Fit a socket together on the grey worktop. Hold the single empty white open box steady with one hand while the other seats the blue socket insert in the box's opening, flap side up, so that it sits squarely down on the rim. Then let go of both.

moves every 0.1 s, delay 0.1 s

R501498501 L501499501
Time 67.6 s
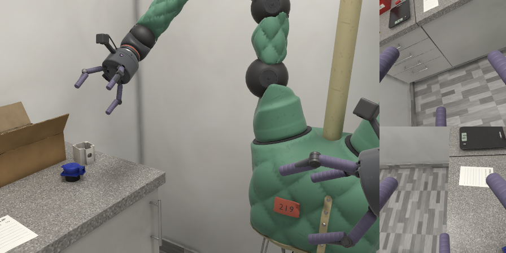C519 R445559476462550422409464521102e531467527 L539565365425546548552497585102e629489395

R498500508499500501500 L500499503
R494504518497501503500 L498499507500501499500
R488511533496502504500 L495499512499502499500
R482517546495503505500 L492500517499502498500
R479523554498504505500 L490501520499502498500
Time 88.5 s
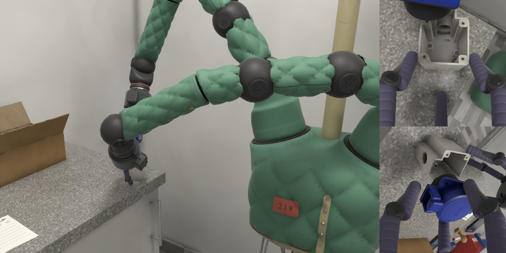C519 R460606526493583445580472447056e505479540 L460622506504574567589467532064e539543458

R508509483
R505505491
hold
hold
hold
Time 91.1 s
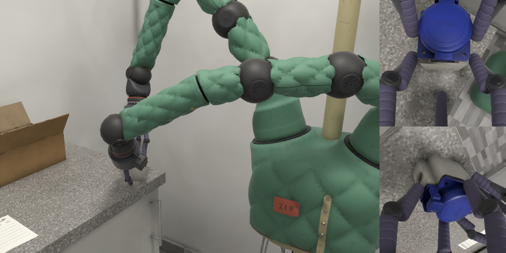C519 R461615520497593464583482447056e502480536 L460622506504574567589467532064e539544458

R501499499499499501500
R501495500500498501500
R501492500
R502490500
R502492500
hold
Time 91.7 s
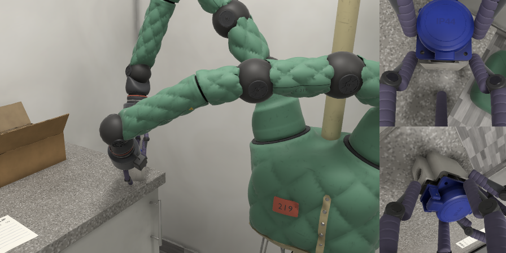C519 R461613520497593464584483449056e503479535 L460622506504574567589466532064e539544458

R501500500
R501503500
R502505500
R502505500
R501504500
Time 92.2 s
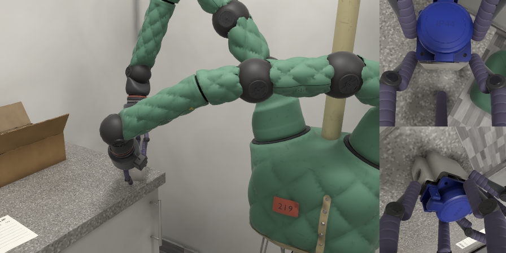C519 R461614520497593464584483449056e503479535 L460622506504574567589466532064e539544458

R501504499
R501505498
R501505498
hold
hold
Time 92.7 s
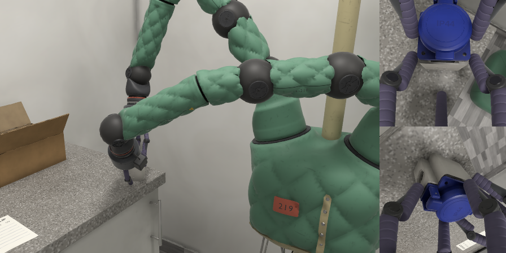C519 R461615520497593464584483449056e502480536 L460622506504575567589467532064e539544458

R501500498501501500500
R501497499504501500500
R502495499506502499500
R502494499506502500500
R502495499505502500500
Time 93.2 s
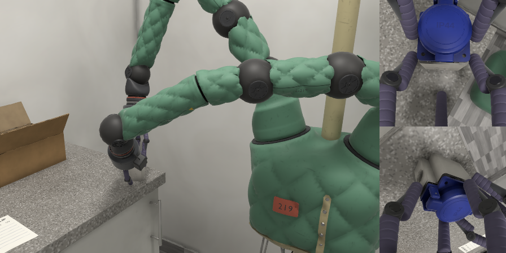C519 R461614520497595470583486447056e503478534 L460622506504574567589466532064e539544458

hold
R501500500
R501502500
R501503500
R501503500
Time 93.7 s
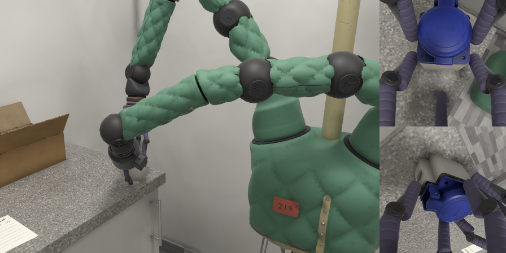C519 R461615520497596473583487445056e503478533 L460622506504574567589467532064e539544459

R501503500
R501503500
hold
hold
R501502499
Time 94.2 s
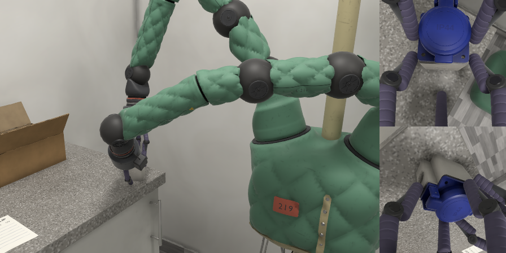C519 R461615520497596473583487445056e503478534 L460622506504574567589467532064e539544458

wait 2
R501501499500500500512
R501500500 L502498501500500500516
R501499500
R501496501
R502489503
R502478506 L502497499
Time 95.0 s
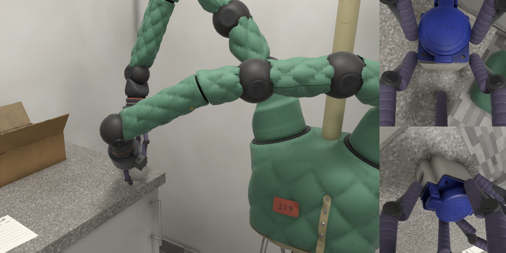C519 R461615520498596473583487446068e504478533 L460622506504574567589466532072e539544459

R503461510 L502492494
R503447514500500500533 L502484487
R503437516 L501470476
R503436516 L500457466500500501522
R502442514 L499449461
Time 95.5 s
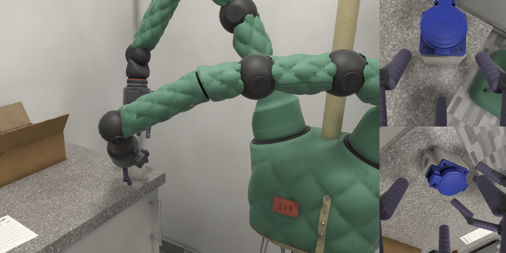C519 R462599525497596473583487445092e516470531 L460618502504574567589466532080e540540456

R502453511500499500500 L499448462
R502470507 L500454468
L500462475
L501475485
hold
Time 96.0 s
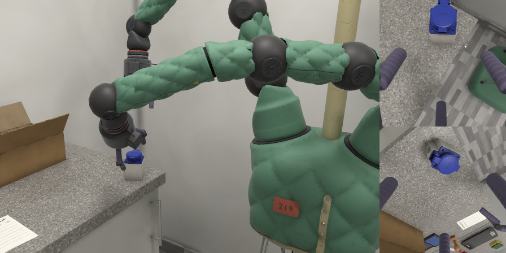C519 R462581529497596473583487446102e528464528 L459598487503574567589467532097e542529448

hold
L502498501
hold
hold
hold
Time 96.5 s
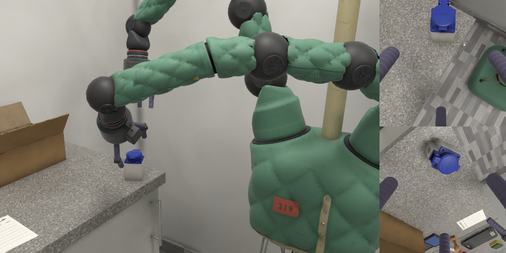C519 R462581529497596473583487446102e528464528 L459595485504574567589467532102e542529447

hold
hold
hold
L502498500
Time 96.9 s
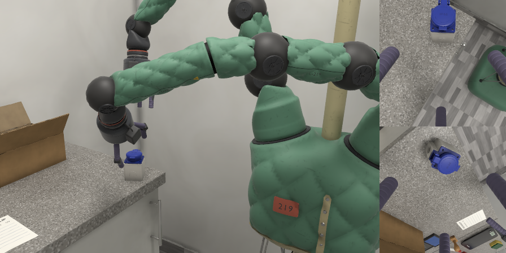C519 R462581529497596473583487446102e528464528 L459595485504574567589467532102e542529447

done
